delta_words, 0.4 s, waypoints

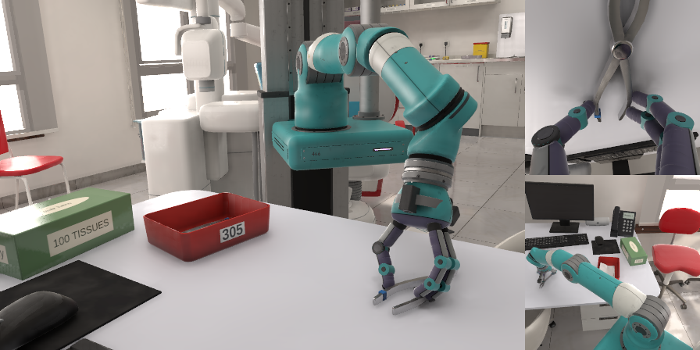R 167 277 513, -26 90 -36, 70 -8 -71, 34, tips 0 -25 122, 10 26 123, -10 21 122. Camera 293, -1 25 97, 100 4 0

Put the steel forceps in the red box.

R up 9 tipaway 0 close 15t500516495i500483496m500491498
